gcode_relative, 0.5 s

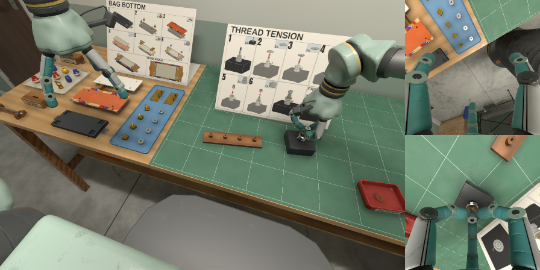R 571 -152 882, 0 0 -100, 98 20 0, 20, tips 0 -18 133, 16 9 132, -16 9 133. L 360 379 1070, 0 0 -100, 0 -100 0, 142, tips 0 82 147, 71 -41 147, -71 -41 147. Base. Camera 98 26 1332, 60 20 -77, 32 -95 0

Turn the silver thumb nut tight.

T1 G91 G1 X-0.3 Y-0.7 Z-1.2 A0.0 B0.0 C0.0 S10.2
T1 M100 (thumb) 0.0 4.2 0.1
T1 M100 (index) -4.1 -2.0 0.1
T1 M100 (middle) 4.7 -2.7 0.1
